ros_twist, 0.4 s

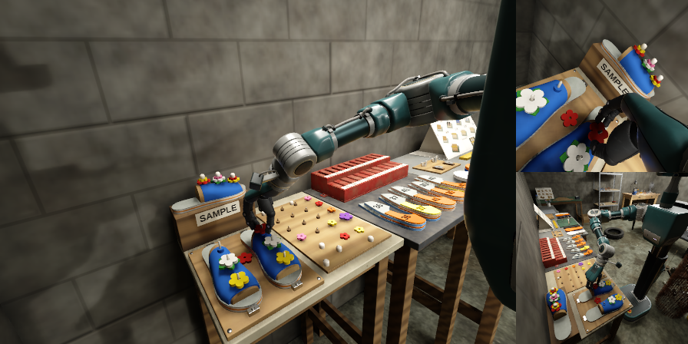R 530 85 94, 0 0 -100, 92 38 0, 29, tips 15 25 124, 24 68 125, 6 70 125, -10 43 56, -22 42 51. Base. Camera 39 289 419, 87 -38 -32, -42 -90 -10

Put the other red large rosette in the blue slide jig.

twist: {linear: {x: 0.001, y: -0.001, z: 0.040}, angular: {x: 0.00, y: 0.00, z: 0.00}}
gripper: {position: 0.036}
thumb: {thumb_x: -0.001, thumb_y: -0.014, thumb_z: 0.000}
index: {index_x: 0.001, index_y: 0.014, index_z: 0.000}
middle: {middle_x: 0.000, middle_y: 0.010, middle_z: 0.001}
ring: {ring_x: 0.000, ring_y: 0.000, ring_z: 0.000}
little: {little_x: 0.000, little_y: 0.000, little_z: 0.000}
cmd_vel: {linear: {x: 0.000, y: 0.000}, angular: {z: 0.000}}
